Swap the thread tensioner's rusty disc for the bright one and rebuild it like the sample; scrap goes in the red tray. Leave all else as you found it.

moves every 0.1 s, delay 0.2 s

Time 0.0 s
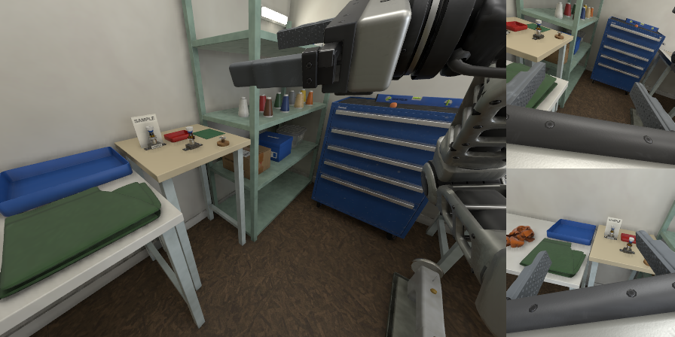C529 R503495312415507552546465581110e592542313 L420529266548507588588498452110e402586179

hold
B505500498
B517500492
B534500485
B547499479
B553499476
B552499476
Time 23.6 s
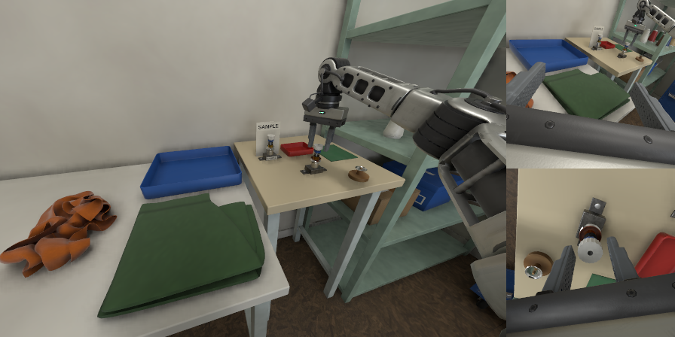C529 R554554380500600500433500574042e582520317 L420529266548507588588498452110e402586179

R500500500500561500500
R500500500500561500500e500497499
R500500500500561500500
R500500500500561501500
R500500500500561500500
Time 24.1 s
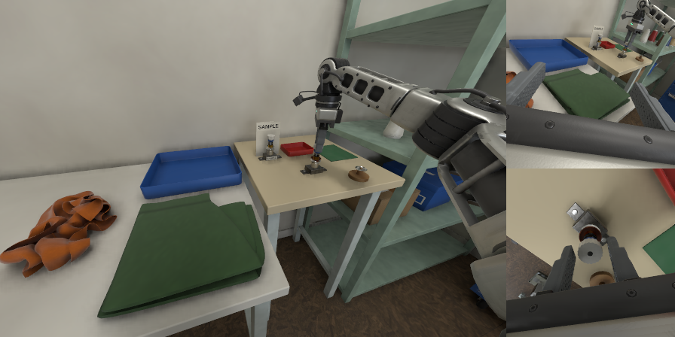C529 R554554380500600500537500593042e582519317 L420529266548507588588498452110e402586179

R500500500500562500500
R500500500500562500500
R501500500500561500500
R500500500500561500500
R500500500500561500500e500496499
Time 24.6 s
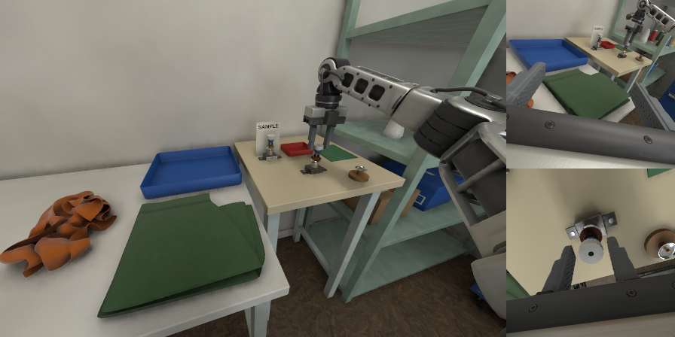C529 R554554380500600500600500506042e582519317 L420529266548507588588498452110e402586179

R500500500500561500500
R500500500500561500500
R499500500500561500500
R500500500500561500500
R500500500500561500500
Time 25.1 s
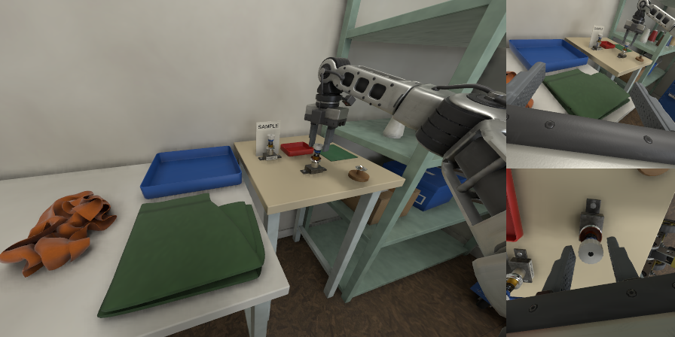C529 R554554380500600500548500412042e582518316 L420529266548507588588498452110e402586179

R500500500500561500500
R500500500500557500460
R500500500500536500460
R500500500500514500469
hold
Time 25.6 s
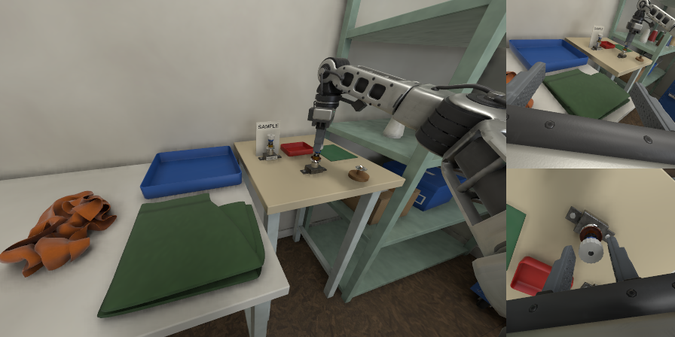C529 R554554380500600500444500417031e582518316 L420529266548507588588498452110e402586179

R500500500500496500500
R500500500500475500500
R500500500500452500500
R500500500500441500500
R500500500500439500500e500498500
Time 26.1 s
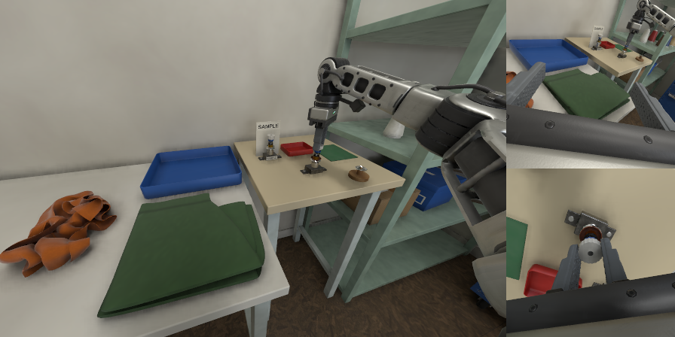C529 R554554380500600500446500416027e582518316 L420529266548507588588498452110e402586179

R500500500500439500500
R500500500500439500500
R500500500500439500500
R500500501500439500500
R500500501500439500500
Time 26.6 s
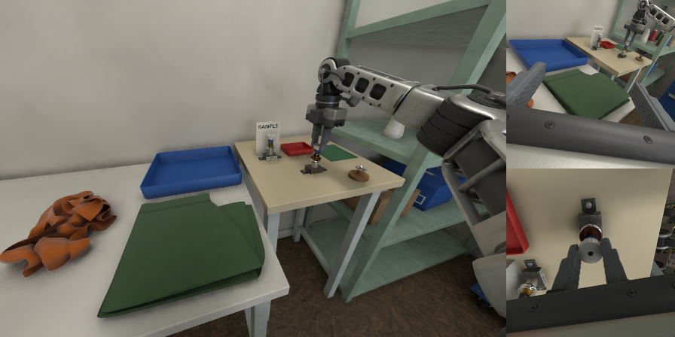C529 R554554380500600500551500414027e582518316 L420529266548507588588498452110e402586179

R500500501500439500500
R500500501500438500500
R500500501500438500500
R500500501501439500500
R500500501501439500500e501497499
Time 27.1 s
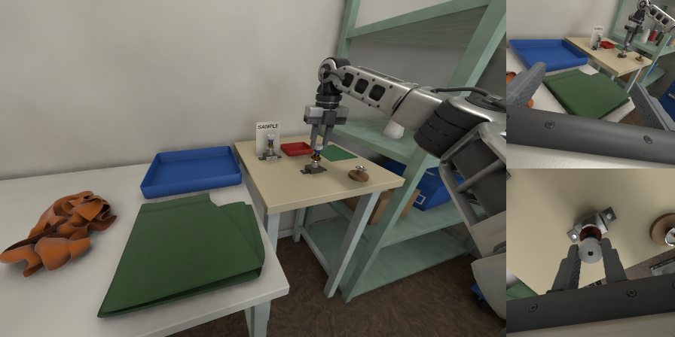C529 R554554380500600500600500509027e582519317 L420529266548507588588498452110e402586179

R500500501500439500500
R500500501500439500500
R500500501501439500500
R500500500500439500500
R500500500500439500500
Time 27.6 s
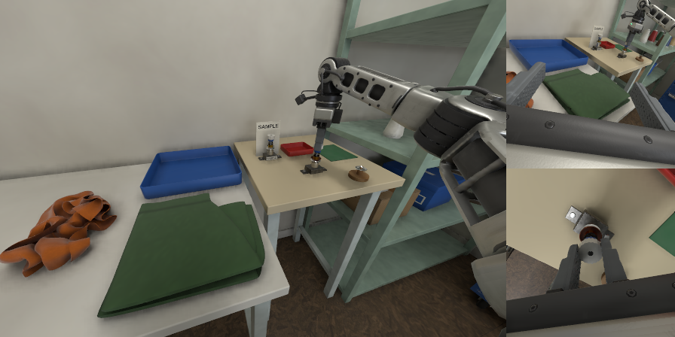C529 R554553380500600500535500594027e582519317 L420529266548507588588498452110e402586179

R500500500500438500500
R500500500500438500500
R500500500500439500500
R500500500500439500500
R500500500500443500500
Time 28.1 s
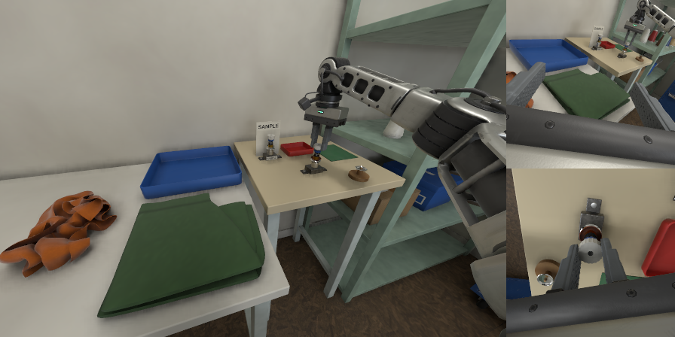C529 R554553380500600500430500572027e582520317 L420529266548507588588498452110e402586179

R500500500500464500500
R500500500500486500500
hold
hold
R500500500500501500515
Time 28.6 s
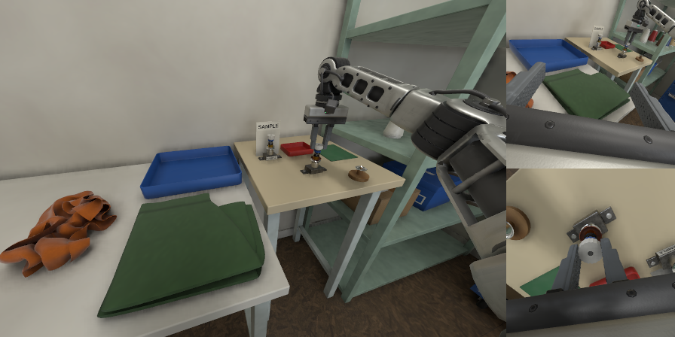C529 R554553380500600500400500503027e582520317 L420529266548507588588498452110e402586179

hold
hold
hold
R500500500500504500500
R500500500500525500500
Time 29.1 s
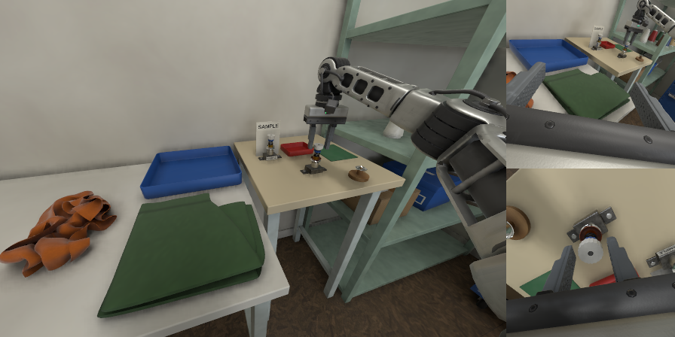C529 R554553380500600500400500503042e582520317 L420529266548507588588498452110e402586179

R500500500500547500500e501496498
R500500500500558500500
R500499500500561500500
R500500500500561500500
R500500500500561500500
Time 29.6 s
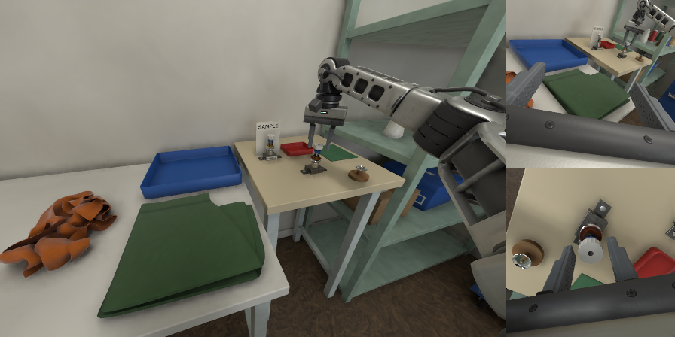C529 R554553380500600500418500557042e582519317 L420529266548507588588498452110e402586179

R500500500501561500500
R500500500501561500500
R500500500500561500500
R500500500500562501500
R499500500500561500500
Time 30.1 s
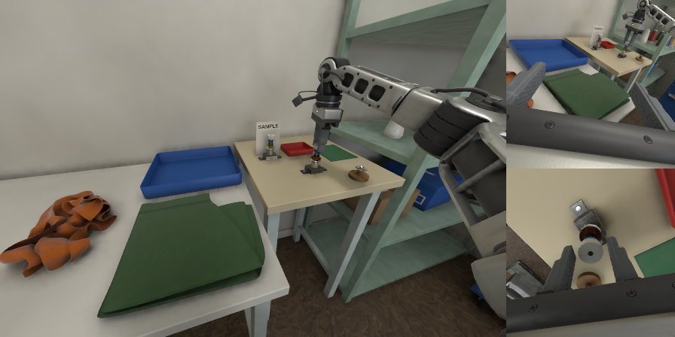C529 R554553380500600500516500599042e582519317 L420529266548507588588498452110e402586179

R500500500500561500500e500496499
R500500500500561500500
R501499500500561500500
R500500500500561500500
R499500500500561500500
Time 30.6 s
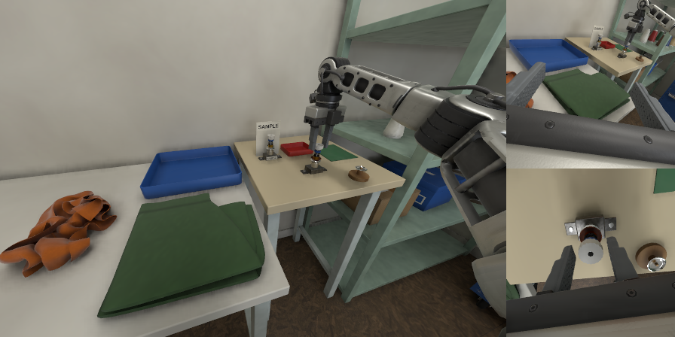C529 R554553380500600500596500528042e582518316 L420529266548507588588498452110e402586179

R500500500500561500500
R500501500500561500500
R500501500500562500500
R500500500500562500500
R500500500500561500500
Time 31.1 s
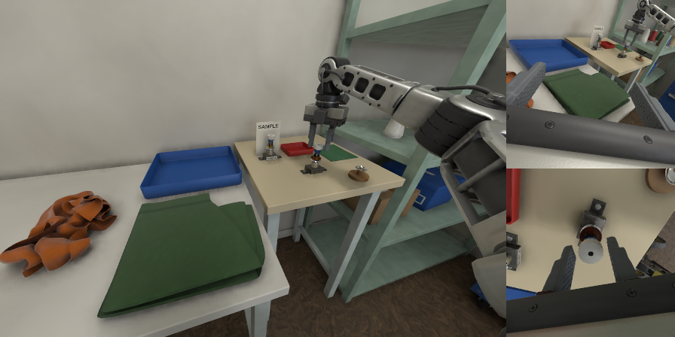C529 R554553380500600500567500426042e582519316 L420529266548507588588498452110e402586179

R500500500500561500500e499495500
R500500500500561500500
R500499500500557500460
R500500500500536500460
R500500500500514500471
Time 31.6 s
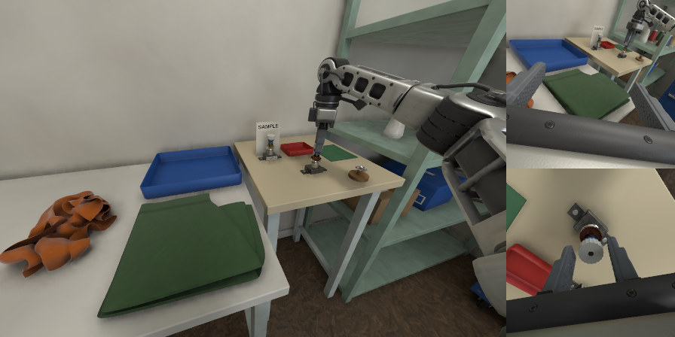C529 R554553380500600500461500408042e582518316 L420529266548507588588498452110e402586179

hold
R500500500500496500500
R500500500500474500500
R500500500500452500500
R500500500500441500500
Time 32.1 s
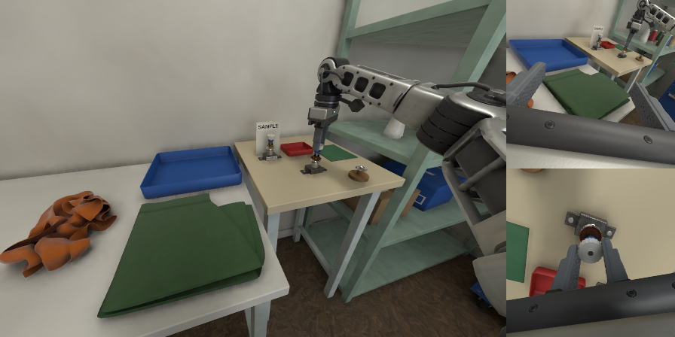C529 R554553380501600500435500424028e582518316 L420529266548507588588498452110e402586179

R500500500500439500500
R500500500500439500500
R500500500500439500500
R500500500500439500500
R500500500500439500500
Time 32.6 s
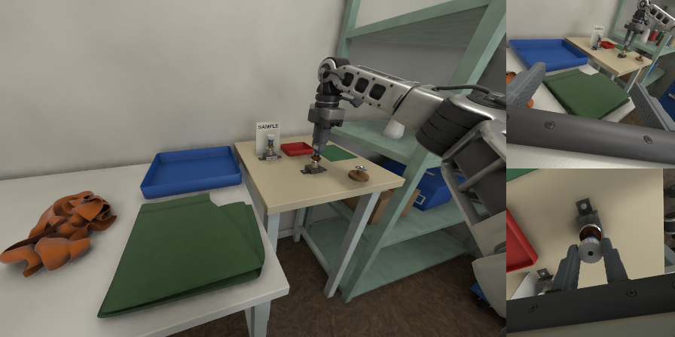C529 R554553380500600500530500405028e582518316 L420529266548507588588498452110e402586179

R500500501500439500500
R500500501500439500500
R500500501500439500500e500496498
R500500501500439500500
R500500501500439499500
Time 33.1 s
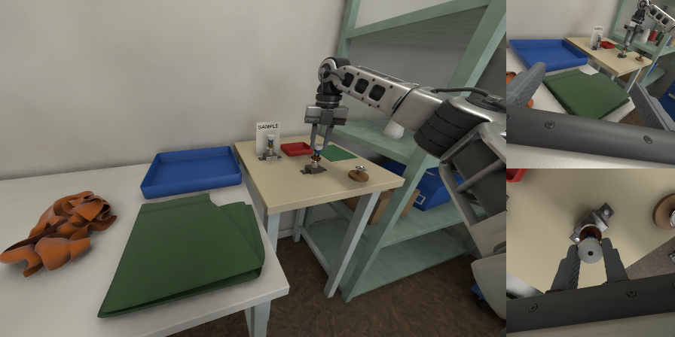C529 R554553380500600500599500486028e582519317 L420529266548507588588498452110e402586179

R500500501500438500500
R500500501501438500500
R500500501501439500500
R500500501500439500500
R500500500500439500500
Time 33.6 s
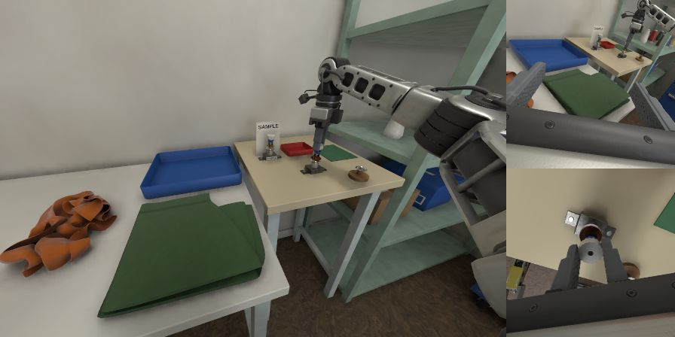C529 R554553380500600500555500584028e582519317 L420529266548507588588498452110e402586179

R500500500501439500500
R500500500500439500500
R500500500500439500500
R500500500500439500500
R500500500500438500500
